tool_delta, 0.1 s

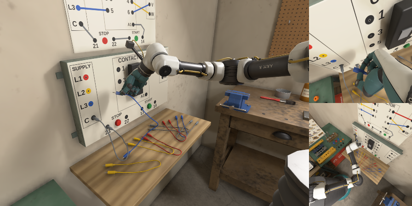R -143 250 634, -56 69 -46, -30 35 89, 0, tips 19 38 105, 18 60 106, 6 45 63, -10 42 56, -22 41 51. Base. Camera 549, -1 41 91, 100 2 0

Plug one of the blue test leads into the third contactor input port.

R542479466501512516500t501512492i502488493m500500500r500500500l500500500 B500500500
